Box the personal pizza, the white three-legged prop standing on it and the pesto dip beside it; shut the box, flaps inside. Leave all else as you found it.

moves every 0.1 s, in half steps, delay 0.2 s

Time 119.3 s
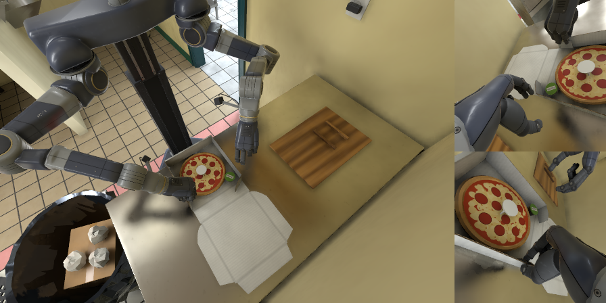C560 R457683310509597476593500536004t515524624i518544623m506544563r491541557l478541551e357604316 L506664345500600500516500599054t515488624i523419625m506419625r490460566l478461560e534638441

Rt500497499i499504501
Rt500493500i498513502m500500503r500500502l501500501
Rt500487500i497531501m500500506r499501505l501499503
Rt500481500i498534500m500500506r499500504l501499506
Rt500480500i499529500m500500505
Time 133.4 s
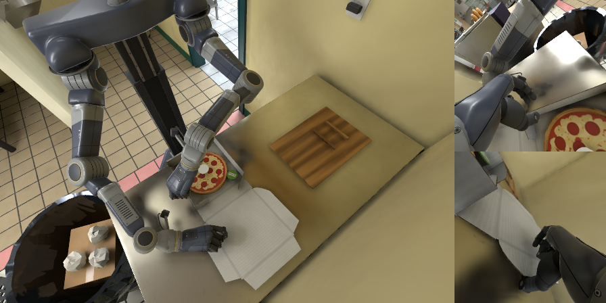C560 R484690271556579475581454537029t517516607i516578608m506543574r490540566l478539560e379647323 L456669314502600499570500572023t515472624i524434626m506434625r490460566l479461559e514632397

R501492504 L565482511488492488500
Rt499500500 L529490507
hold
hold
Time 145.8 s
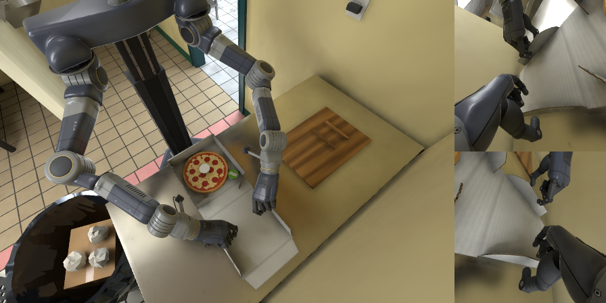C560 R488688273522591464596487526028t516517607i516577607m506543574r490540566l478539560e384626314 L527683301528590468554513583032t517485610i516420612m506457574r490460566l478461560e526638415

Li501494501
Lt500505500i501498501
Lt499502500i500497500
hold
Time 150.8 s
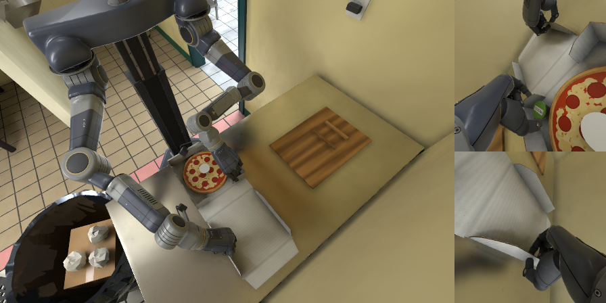C560 R490689267514591462594500535000t517535606i519550607m507544567r490541560l479540554e396624315 L496683333528596504451510587032t515486624i515421626m506456574r490460566l479461560e517650415

R492460513490500496500e471474491
R491460517487500496500e465468492
R489458518485500495500e465466492
R486456522485500493500e465462492
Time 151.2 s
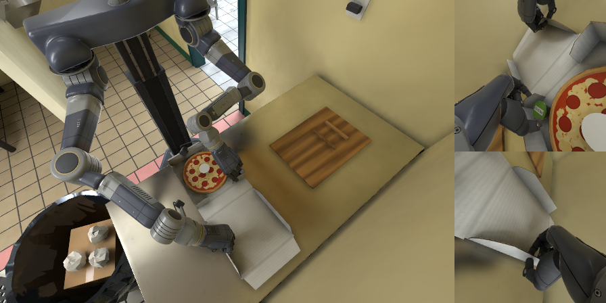C560 R489684268515590459594500535000t517535606i519550608m507544567r490541560l479540554e390621313 L497683333528596504451510587032t515486624i515421626m506456574r490460566l479461560e517650415

R483454526483500493500e462456495 Le504494499
R483454528479500492500 L500494502
R483454529479500492500t501503499i501497498m500501499r499501499l500500499 L500490502
R480458531481500495500t500504499i501496498m500501498 L500464500
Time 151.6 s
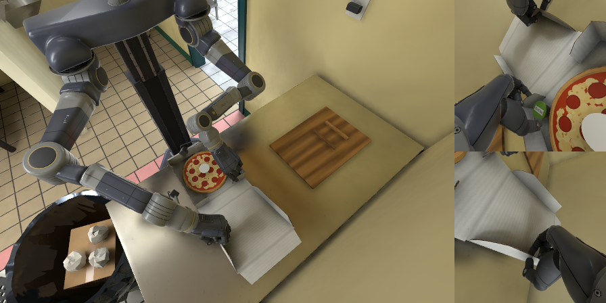C560 R486674272519583447594500535000t518535606i519550608m507544567r490541560l479540554e381611312 L496683333528596504451510587032t515486624i515421626m506456574r490460566l479461560e518649415

R478464533483500495500t500505498i501496497m500501498r500501498l500501498 L502424498
R480474535485500493500i501495497m500500498r500501498 L503400494500498502500e508454465
R480480533487500494500t501506497i501495496m500500498r500501498l500501498e463522502 L500396488500496502500e506444456
R480482531487500496500r500501498e463542504 L499396484500496502500e498442453
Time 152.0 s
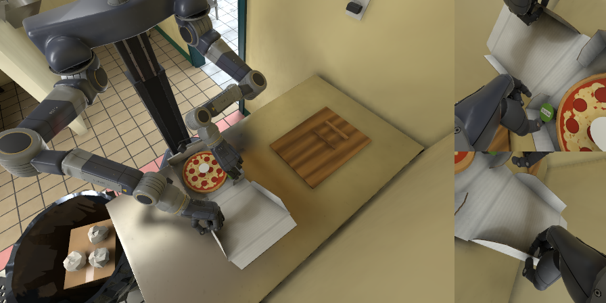C560 R482664278524572435594501535000t518535606i520550607m507545566r490542559l478541553e374597312 L497674333528596504451510587032t515486624i515421626m506456574r490460566l479461560e519646412

R480484531485502495500t501507497i500494496m500501498e462550506 L499396484499494504500e494442454
R480484531485502495500e466550508 L499396484e491438456
R480482531485500495500 L499396484500496502500e487434457
R480482531485500495500 L501396484499494504500e484434461
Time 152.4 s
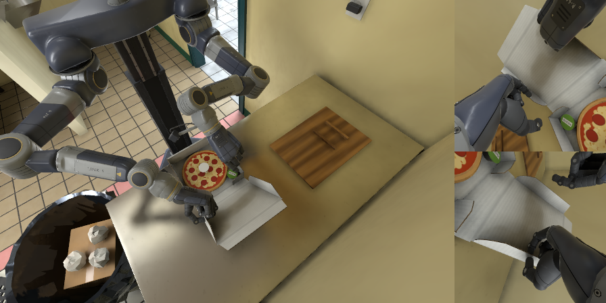C560 R478661283526565429594500535000t518536606i521549607m507545564r490543556l478542551e365606313 L497654329526596505449510585032t515486624i515421626m506456574r490460566l479461560e519633403

R480484531485500495500 L501396484499494504500e484428465
R482486531487500496500 L503400480500496502500
R483486529487500496500 L508408475500496502500
R485488526487500496500 L517424460500496502500
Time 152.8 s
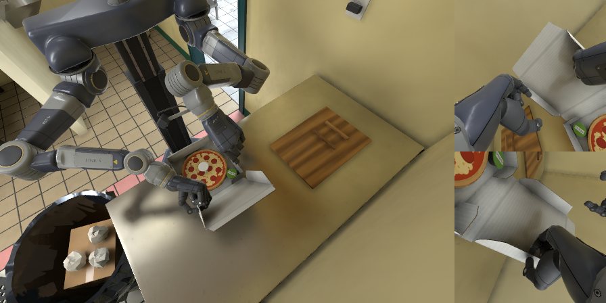C560 R473656290529554421594500535000t517536606i519549607m507545562r490543556l478542551e357616316 L497628325523597506445508583032t515486624i515421626m506456574r490460566l479461560e516618394

R488490522490500496500 L530444444502498502500
R491494519492500497500 L540466434504500503500
R491496517494500499500 L547482429504500503500
R494496513496500499500 L536504445505500505500
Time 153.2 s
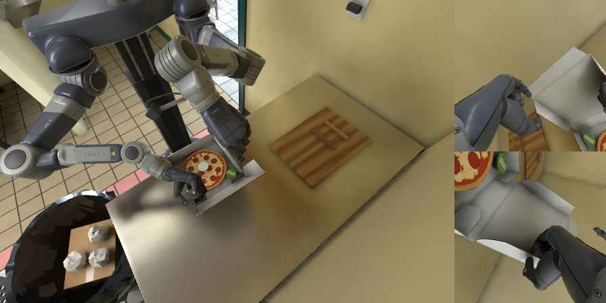C560 R470654294531546417594500535000t518536606i520549607m507545562r490543556l478542551e353623319 L499612317521598507443506582032t515486624i515421626m506456574r490460566l479461560e510604388

L516532478511500508500
R499498506 L502548502514500511500
L498554512516500511500
L498542512513500508500
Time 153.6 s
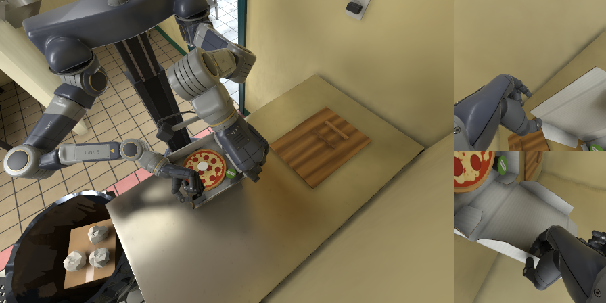C560 R468653297531542415594500535000t518536606i520549607m507545562r490543556l478542551e351626321 L507612304516598514442497582032t515486624i515421626m506456574r490460566l479461560e503599384

L499520508
hold
hold
hold
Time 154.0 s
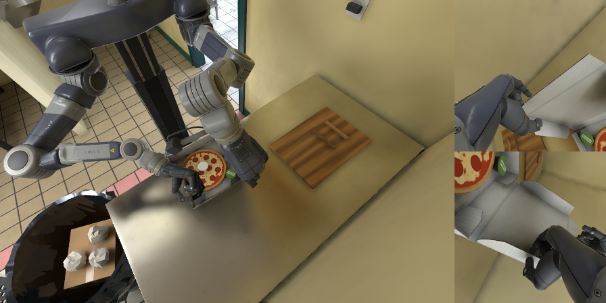C560 R468653297531542415594500535000t518536606i520549607m507545562r490543556l478542551e351626321 L506620305509597523443486581032t515486624i515421626m506456574r490460566l479461560e502602383

hold
hold
L501500504
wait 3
Rt501503499i501497498 Lt500495500i500505500
R499496508t500499500i500499500
R491492517t500498500i500501501 Lt500495500i500505500
